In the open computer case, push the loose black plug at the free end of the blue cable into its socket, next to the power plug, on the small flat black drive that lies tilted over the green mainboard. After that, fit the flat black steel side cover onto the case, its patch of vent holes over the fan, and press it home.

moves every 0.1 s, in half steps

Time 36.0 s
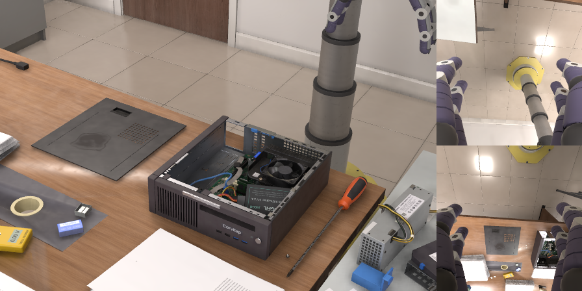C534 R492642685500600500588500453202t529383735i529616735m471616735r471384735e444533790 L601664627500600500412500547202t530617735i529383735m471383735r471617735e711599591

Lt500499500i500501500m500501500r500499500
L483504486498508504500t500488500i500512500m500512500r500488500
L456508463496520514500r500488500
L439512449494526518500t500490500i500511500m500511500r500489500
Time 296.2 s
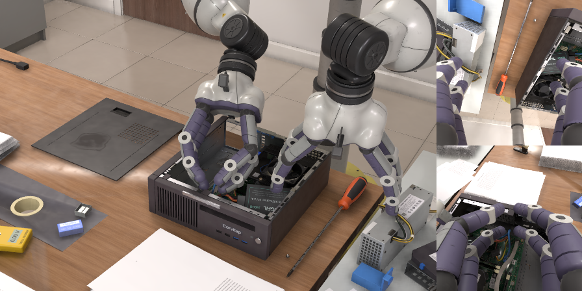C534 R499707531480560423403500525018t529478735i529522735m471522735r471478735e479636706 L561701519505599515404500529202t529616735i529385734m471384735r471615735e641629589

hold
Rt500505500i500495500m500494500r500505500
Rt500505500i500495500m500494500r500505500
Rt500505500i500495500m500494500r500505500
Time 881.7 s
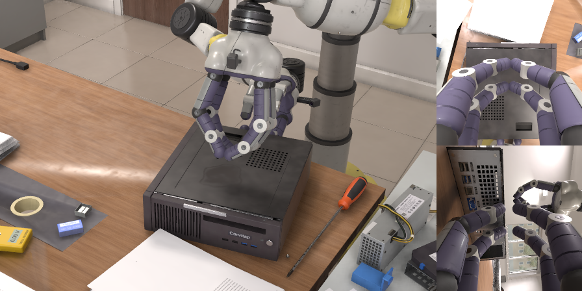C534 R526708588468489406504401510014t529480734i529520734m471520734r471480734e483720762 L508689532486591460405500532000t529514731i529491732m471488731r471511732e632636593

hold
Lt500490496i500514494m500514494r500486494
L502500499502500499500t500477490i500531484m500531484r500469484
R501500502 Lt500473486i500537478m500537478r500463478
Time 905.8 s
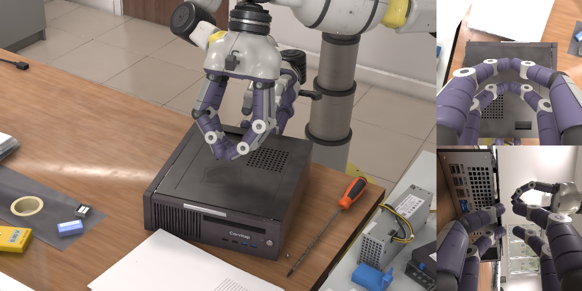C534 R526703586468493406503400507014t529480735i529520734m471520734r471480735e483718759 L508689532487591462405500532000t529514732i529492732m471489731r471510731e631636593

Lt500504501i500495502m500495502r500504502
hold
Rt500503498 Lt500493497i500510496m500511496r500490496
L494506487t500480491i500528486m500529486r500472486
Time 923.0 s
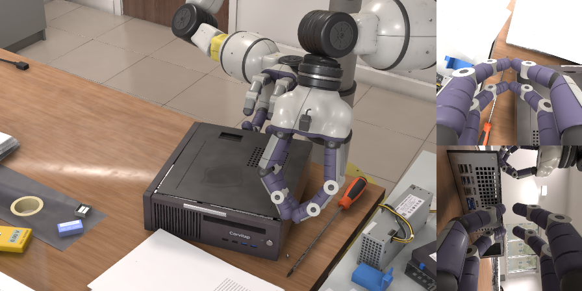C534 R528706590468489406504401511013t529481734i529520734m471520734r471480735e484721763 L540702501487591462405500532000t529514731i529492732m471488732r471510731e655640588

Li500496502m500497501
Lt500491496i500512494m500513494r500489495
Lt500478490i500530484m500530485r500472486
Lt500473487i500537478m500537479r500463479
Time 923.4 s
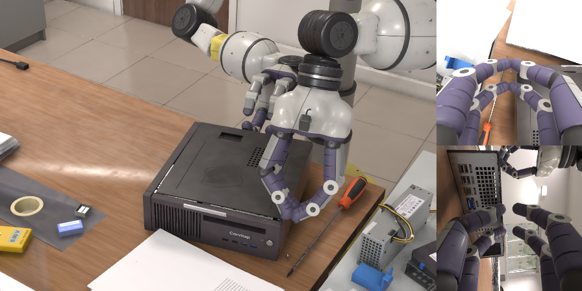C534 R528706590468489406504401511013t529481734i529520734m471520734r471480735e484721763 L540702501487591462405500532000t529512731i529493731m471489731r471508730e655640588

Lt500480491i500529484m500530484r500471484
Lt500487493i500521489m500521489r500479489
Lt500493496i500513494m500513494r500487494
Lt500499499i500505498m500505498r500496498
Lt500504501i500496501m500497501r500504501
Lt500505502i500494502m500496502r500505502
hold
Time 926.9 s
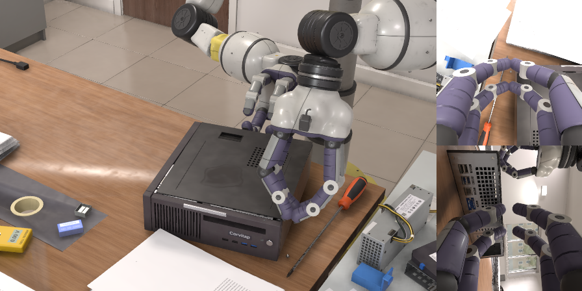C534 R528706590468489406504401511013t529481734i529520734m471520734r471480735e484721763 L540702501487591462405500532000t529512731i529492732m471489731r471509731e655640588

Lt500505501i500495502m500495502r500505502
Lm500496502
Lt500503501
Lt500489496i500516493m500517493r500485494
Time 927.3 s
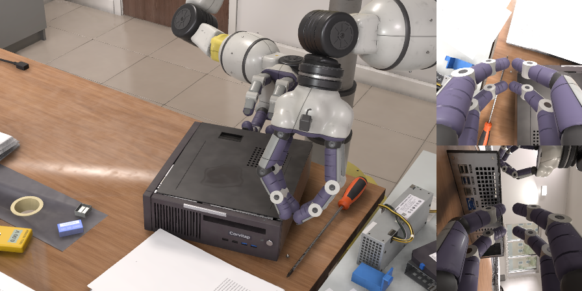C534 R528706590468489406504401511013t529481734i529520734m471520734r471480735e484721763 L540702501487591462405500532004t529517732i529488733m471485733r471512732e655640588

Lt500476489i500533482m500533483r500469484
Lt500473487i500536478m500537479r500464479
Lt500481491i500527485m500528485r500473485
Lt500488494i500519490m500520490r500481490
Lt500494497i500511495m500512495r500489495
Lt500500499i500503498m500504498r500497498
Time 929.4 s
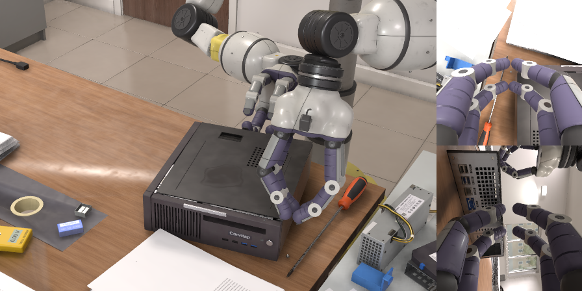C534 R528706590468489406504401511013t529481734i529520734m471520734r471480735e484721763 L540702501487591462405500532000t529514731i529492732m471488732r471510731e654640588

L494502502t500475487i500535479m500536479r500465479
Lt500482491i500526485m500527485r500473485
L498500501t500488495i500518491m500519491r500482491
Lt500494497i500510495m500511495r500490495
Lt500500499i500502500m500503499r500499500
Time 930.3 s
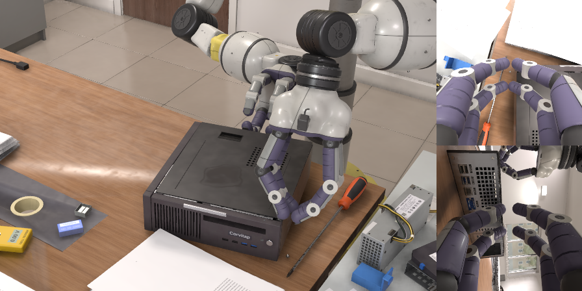C534 R528706590468489406504401511013t529481734i529520734m471520734r471480735e484721763 L539702502487591462405500532001t529516732i529490733m471486732r471510731e654640588

Lt500474488i500535480m500533481r500471482
Lt500475488i500534480m500534480r500469481
Lt500483491i500526485m500525486r500476487
Lt500489494i500518490m500518491r500484492
Lt500495497i500510495m500511496r500491496
Lt500501500i500502500m500503500r500499501
Lt500505502i500495503m500496503r500505503
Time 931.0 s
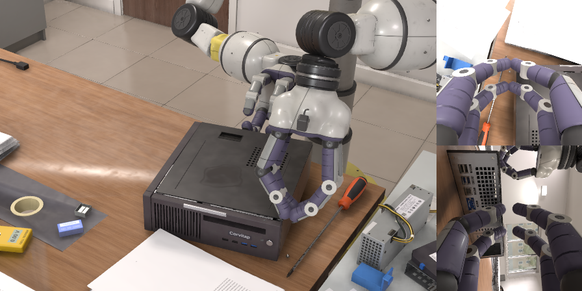C534 R528706590468489406504401511013t529481734i529520734m471520734r471480735e484721763 L539702502487591462405500532000t529514731i529492731m471488731r471509730e654640588

hold
Lt500501500i500499500m500501500r500501501
Lt500486494i500519490m500520490r500483492
Lt500475488i500535480m500535481r500468483
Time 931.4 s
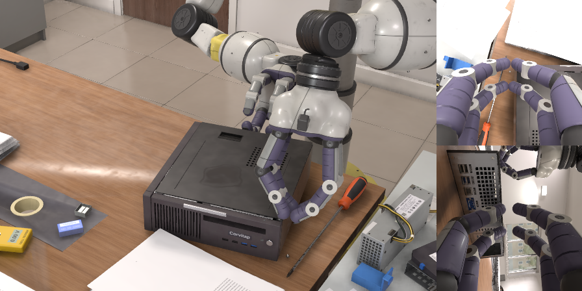C534 R528706590468489406504401511013t529481734i529520734m471520734r471480735e484721763 L539702502487592462405500532000t529514731i529492731m471488732r471509731e654640588

Lt500475488i500534480m500536479r500466480
Lt500483492i500526486m500527486r500474486
Lt500489495i500518491m500519491r500482491
Lt500495497i500510495m500511495r500490495
Lt500501500i500502500m500503499r500499500
Lt500505502i500495503m500496502r500505503
Lr500505502
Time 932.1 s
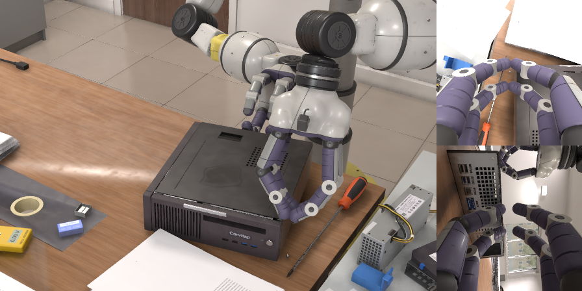C534 R528706590468489406504401511013t529481734i529520734m471520734r471480735e484721763 L539702502487591462405500532000t529515732i529491732m471487732r471510731e654640588

Lt500501500i500498500m500499500r500503501
Lt500487494i500517491m500518491r500485492
Lt500476489i500533481m500534482r500469483
Lt500475488i500535480m500536480r500465480
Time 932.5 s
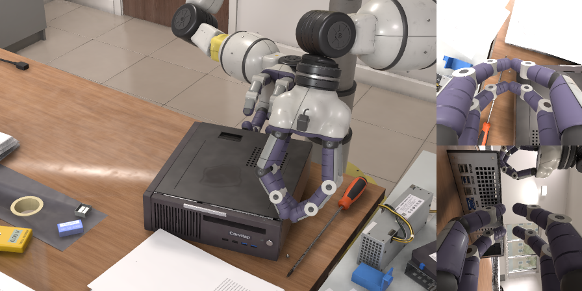C534 R528706590468489406504401511013t529481734i529520734m471520734r471480735e484721763 L539702502487591462405500532000t529512731i529493731m471489731r471509730e654640588

Lt500483492i500526486m500527486r500474486
Lt500489495i500519491m500519491r500482491
Lt500495497i500510495m500511495r500490495
Lt500501499i500502499m500502499r500498499
Lt500506502i500495503m500495502r500505503
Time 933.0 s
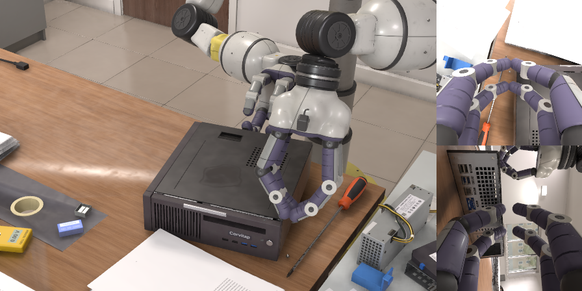C534 R528706590468489406504401511013t529481734i529520734m471520734r471480735e484721763 L539702502487591462405500532000t529514731i529492731m471488731r471510731e654640588

hold
Lt500501501i500498501m500499501r500502501
Lt500487495i500517491m500518492r500484493
Lt500475489i500534481m500534482r500468483
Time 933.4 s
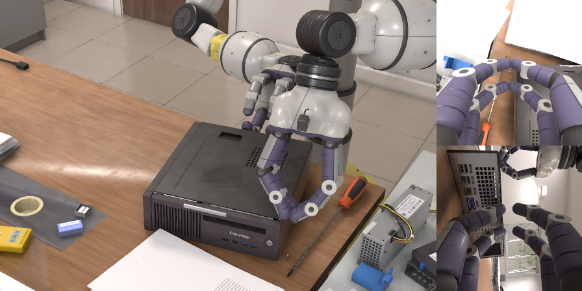C534 R528706590468489406504401511013t529481734i529520734m471520734r471480735e484721763 L539702502487592462405500532000t529513731i529493731m471489731r471509731e654640588

Lt500475487i500535479m500536479r500465479
Lt500482491i500526485m500528485r500474485
Lt500489495i500518491m500519491r500482491
Lt500495497i500510495m500511495r500490495
Lt500501499i500502499m500503499r500498499
Lt500505501i500494502m500496502r500505502
Lt500504502i500495503m500496502
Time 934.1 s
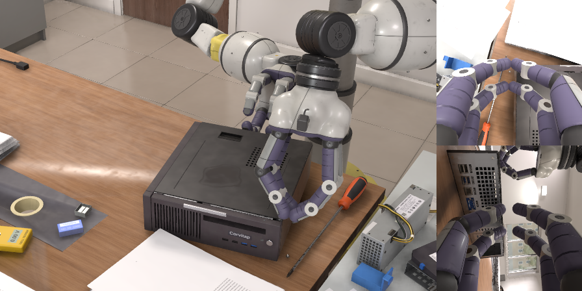C534 R528706590468489406504401511013t529481734i529520734m471520734r471480735e484721763 L539702502487591462405500532000t529515731i529492731m471488731r471510731e654640588

Li500496502
Lt500488496i500516493m500516493r500486494
Lt500476489i500533482m500533483r500470484
Lt500474486i500536478m500537478r500464479
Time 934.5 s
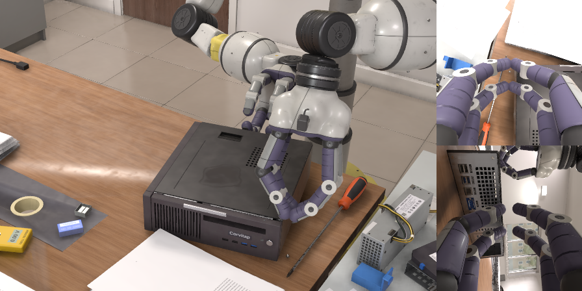C534 R528706590468489406504401511013t529481734i529520734m471520734r471480735e484721763 L539702502487591462405500532000t529513731i529493731m471489731r471509731e654640588

Lt500481491i500527485m500528485r500473486
Lt500488494i500519490m500520490r500481490
Lt500494497i500511495m500512494r500489495
Lt500500499i500503499m500503498r500497499
Lt500505502i500494503m500496502r500505503
Lr500505502
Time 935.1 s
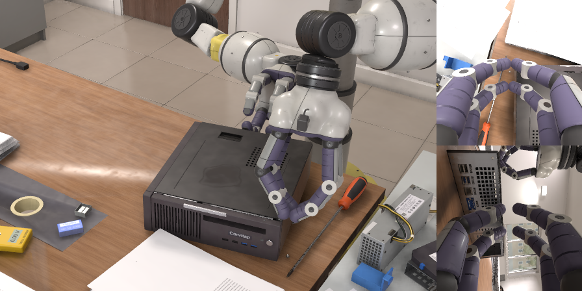C534 R528706590468489406504401511013t529481734i529520734m471520734r471480735e484721763 L539702502487591462405500532000t529516732i529490733m471486732r471510732e654640588

Li500496502
Lt500488495i500516492m500516492r500486493
Lt500476489i500533482m500533483r500470484
Lt500474486i500536478m500537478r500464479
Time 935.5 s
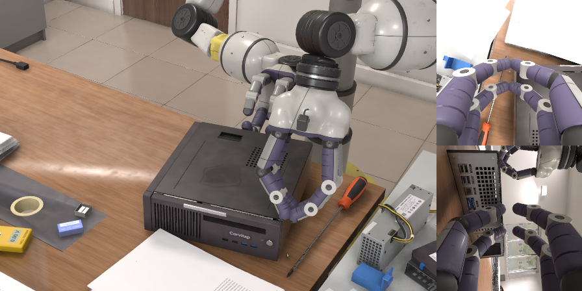C534 R528706590468489406504401511013t529481734i529520734m471520734r471480735e484721763 L539702502487591462405500532000t529512731i529493731m471490731r471508730e654640588

Lt500482491i500527485m500528485r500473486
Lt500488494i500519490m500520490r500481491
Lt500494497i500511495m500512495r500489495
Lt500500499i500503499m500503499r500497499
Lt500505502i500494503m500496502r500505503
Lr500505502
Li500496502
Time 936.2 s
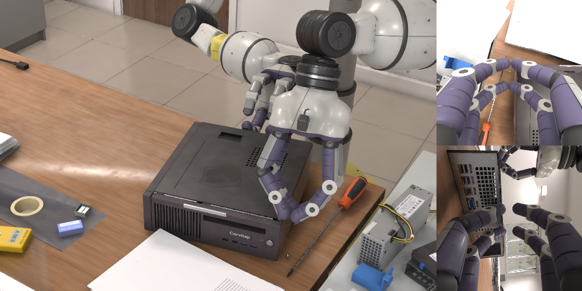C534 R528706590468489406504401511013t529481734i529520734m471520734r471480735e484721763 L539702502487591462405500532002t529517732i529489733m471486733r471511732e654640588

Lt500491496i500513494m500513494r500489495
Lt500478490i500530484m500530485r500472486
Lt500473487i500537478m500538479r500463479
Lt500480490i500529483m500530483r500471484
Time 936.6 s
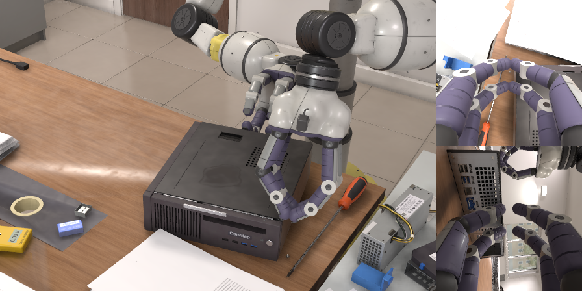C534 R528706590468489406504401511013t529481734i529520734m471520734r471480735e484721763 L539702502487591462405500532000t529511731i529493731m471490731r471508731e654640588

Lt500487493i500521489m500522489r500479489
Lt500493497i500513494m500513494r500487494
Lt500499499i500505498m500505498r500496498
Lt500505501i500496501m500497501r500504501
Lt500505501i500495502m500496501r500505502
Lm500497501
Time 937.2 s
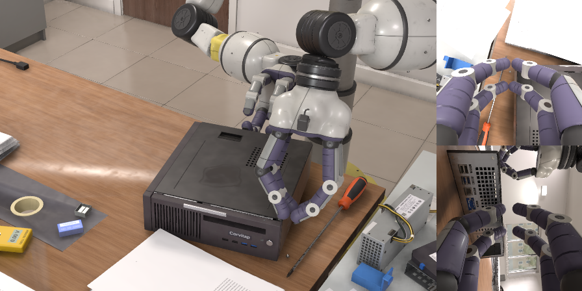C534 R528706590468489406504401511013t529481734i529520734m471520734r471480735e484721763 L539702502487591462405500532003t529517732i529489733m471486732r471511731e654640588

Lt500491497i500512495m500511495r500490496
Lt500478491i500530485m500528486r500474486
Lt500473487i500537478m500537479r500464479
Lt500480490i500529483m500529484r500472484
Lt500487494i500521489m500520490r500480490
Lt500493496i500513493m500512494r500488494
Lt500499499i500505498m500505498r500496498
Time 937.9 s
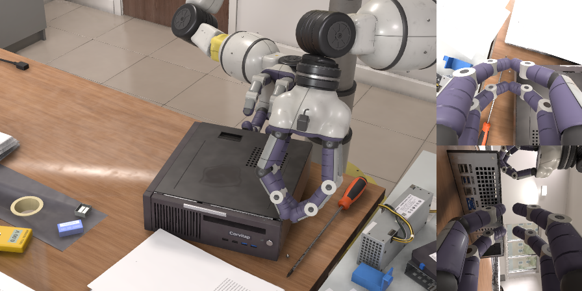C534 R528706590468489406504401511013t529481734i529520734m471520734r471480735e484721763 L539702502487591462405500532000t529512731i529493731m471489731r471509730e654640588

Lt500504501i500496502m500497502r500503502
Lt500505501i500495502m500496502r500504502
Lt500503501
Lt500492497i500510495m500510495r500492496
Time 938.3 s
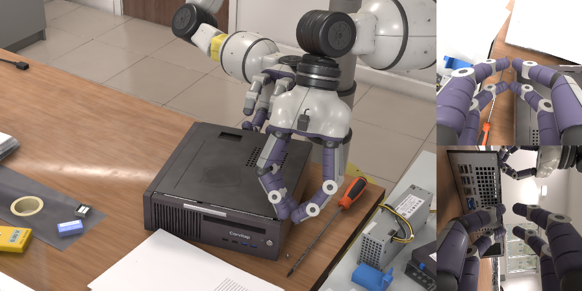C534 R528706590468489406504401511013t529481734i529520734m471520734r471480735e484721763 L539702502487591462405500532003t529517732i529489733m471486733r471511732e654640588

Lt500479491i500528485m500527486r500475487
Lt500472487i500538478m500537479r500464479
Lt500480491i500528485m500527485r500473485
Lt500487494i500520490m500519490r500482491
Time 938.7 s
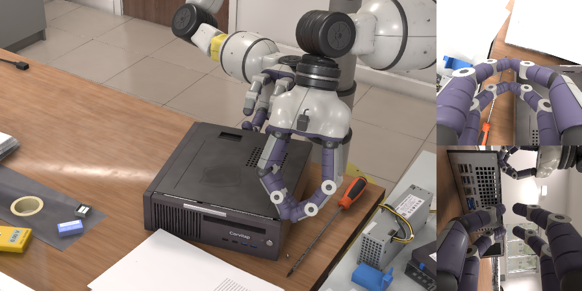C534 R528706590468489406504401511013t529481734i529520734m471520734r471480735e484721763 L539702502487591462405500532000t529512731i529492731m471489731r471509730e654640588

Lt500494497i500513494m500511495r500490495
Lt500499499i500504498m500503499r500497499
Lt500505502i500496503m500496503r500505503
Li500495502m500496502
hold
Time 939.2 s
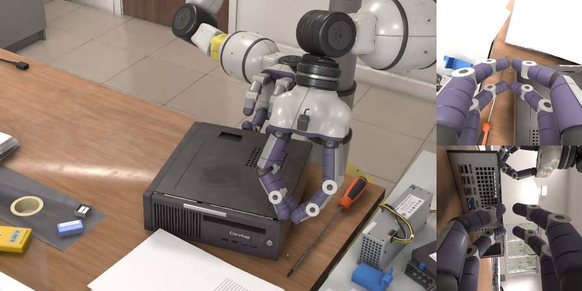C534 R528706590468489406504401511013t529481734i529520734m471520734r471480735e484721763 L539702502487591462405500532002t529516733i529489733m471485733r471511732e654640588

Lt500490495i500514493m500515493r500487494
Lt500478490i500531484m500532484r500471485
Lt500474487i500537479m500537479r500464479
Lt500481490i500528484m500529484r500472484
Lt500487494i500520490m500521490r500480490
Lt500493496i500512494m500512494r500488494
Lt500499499i500504498m500504498r500496498
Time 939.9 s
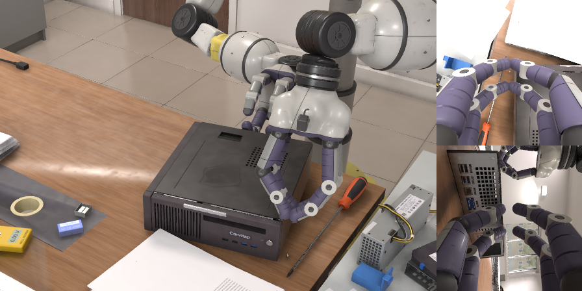C534 R528706590468489406504401511013t529481734i529520734m471520734r471480735e484721763 L539702502487591462405500532000t529512731i529493731m471489731r471509731e654640588

Lt500505502i500495503m500496502r500504502
Lm500496502r500505502
Lt500503501i500496502
Lt500490495i500514493m500515493r500487494
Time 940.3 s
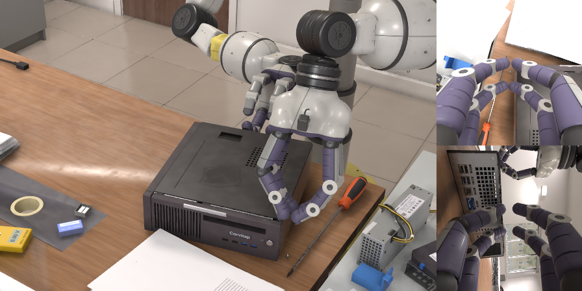C534 R528706590468489406504401511013t529481734i529520734m471520734r471480735e484721763 L539702502487591462405500532003t529517733i529488734m471485733r471511732e654640588

Lt500477490i500531483m500531484r500471485
Lt500474487i500537478m500537479r500464479
Lt500480490i500529483m500530483r500471484
Lt500487493i500522488m500522488r500479489
Lt500493496i500514493m500514493r500487493
Lt500499499i500505498m500506498r500495498
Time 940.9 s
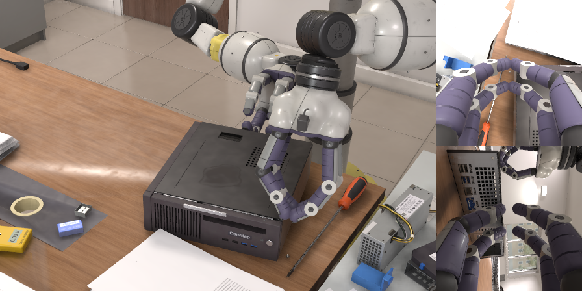C534 R528706590468489406504401511013t529481734i529520734m471520734r471480735e484721763 L539702502487591462405500532000t529513731i529493731m471489731r471509730e654640588

Lt500504501i500497501m500498501r500503501
Lt500505502i500494502m500496502r500505502
Li500495502
Lt500492498i500510496m500509496r500492497
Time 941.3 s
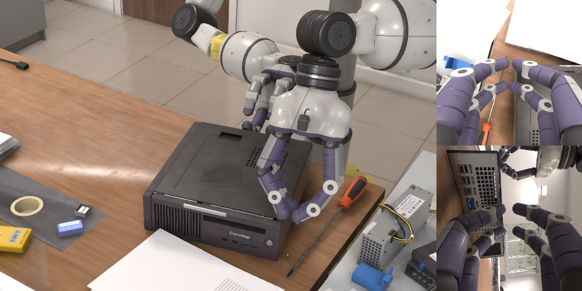C534 R528706590468489406504401511013t529481734i529520734m471520734r471480735e484721763 L539702502487591462405500532004t529517732i529488733m471486733r471511731e654640588

Lt500479491i500528486m500527486r500475487
Lt500472486i500539478m500537478r500464479
Lt500479489i500530483m500530483r500471484
Lt500485493i500522488m500521489r500480489
Lt500491496i500514493m500513494r500488494
Lt500497498i500506497m500506497r500495498
Lt500503501i500497501m500498501r500503502
Lt500505501i500495502m500496502r500505502
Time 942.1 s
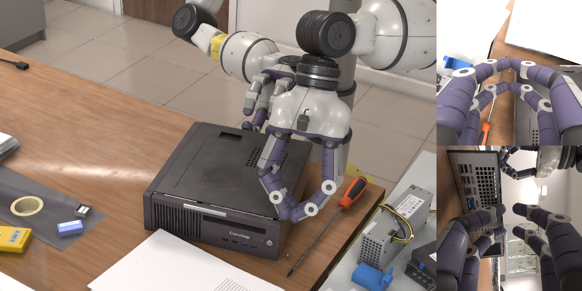C534 R528706590468489406504401511013t529481734i529520734m471520734r471480735e484721763 L539702502487591462405500532000t529514731i529492732m471488731r471509730e654640588

Lr500504502
Lt500493497i500510496m500509496r500492496
Lt500479492i500528486m500527487r500475488
Lt500472487i500538478m500537479r500464479
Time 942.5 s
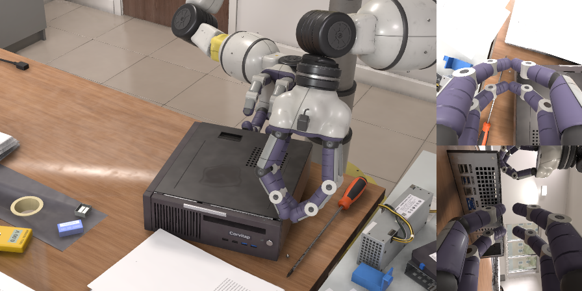C534 R528706590468489406504401511013t529481734i529520734m471520734r471480735e484721763 L539702502487591462405500532000t529513731i529493731m471489731r471509730e654640588

Lt500479490i500530483m500530484r500471484
Lt500486493i500523488m500521489r500480489
Lt500492496i500515493m500513494r500488494
Lt500498498i500506497m500506497r500495498
Lt500503501i500498501m500498501r500503502
Lt500504501i500495502m500496502r500505502
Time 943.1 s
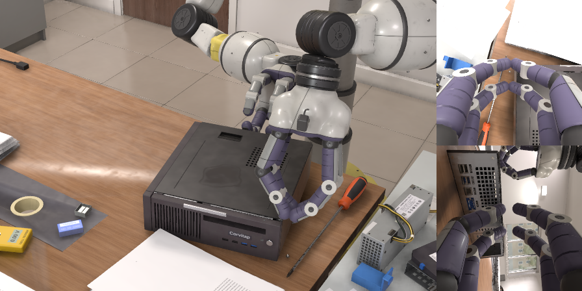C534 R528706590468489406504401511013t529481734i529520734m471520734r471480735e484721763 L539702502487591462405500532000t529514731i529492732m471488731r471510731e654640588

Lr500504502
L500498500t500494498i500508497m500508497r500494498
R496498498e492494496 L500488500t500481492i500526487m500526487r500476488
R491494495 L500478503t500472486i500539477m500537478r500464478
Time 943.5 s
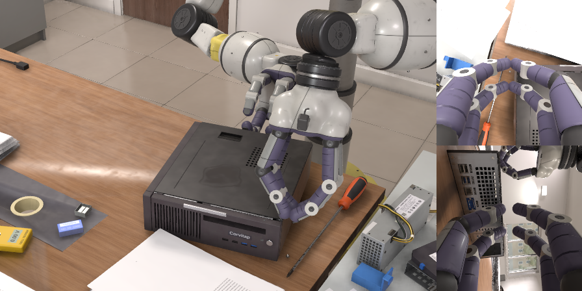C534 R527706590468489406504401511013t529481734i529520734m471520734r471480735e483721763 L539702502487591462405500532000t529513731i529492732m471489731r471509731e654640588

R489492493 L490470513t500478489i500532481m500531482r500469482e496494501
R492494496502500499500 L481470524t500484492i500524487m500523488r500478488e486494502
R496496498 L470474533t500491495i500516492m500515493r500486493e478492502
L464480535t500496498i500508496m500507497r500494497e475494505
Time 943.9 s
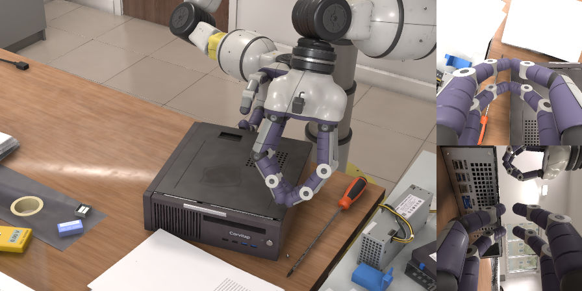C534 R526705589467489406504401510013t529481734i529520734m471520734r471480735e482720762 L536695506487591462405500532000t529512731i529493732m471489731r471509730e652638588

L456484542t500502500i500499500m500499501r500501501
L452486545t500505501i500495502m500495502r500504502
L444490552r500504502
L441494554t500495499i500507498m500506498r500494498
